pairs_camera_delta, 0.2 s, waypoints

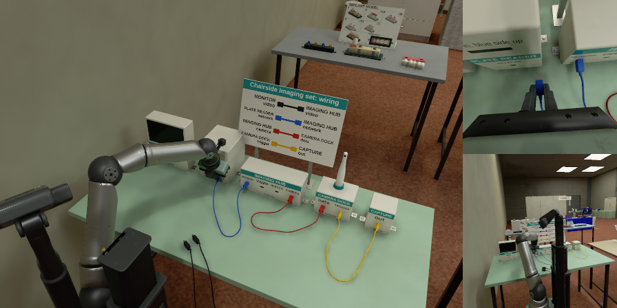R -50 95 1538, 19 51 84, 90 26 -35, 14. Base. Camera 1071, 0 -81 -59

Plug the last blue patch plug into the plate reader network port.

position x=-8 y=+1 z=+6 rotation rx=+0.3 ry=+0.0 rz=+0.0 grip=-6 | base forward=+0 left=+0 turn_left=+0.0
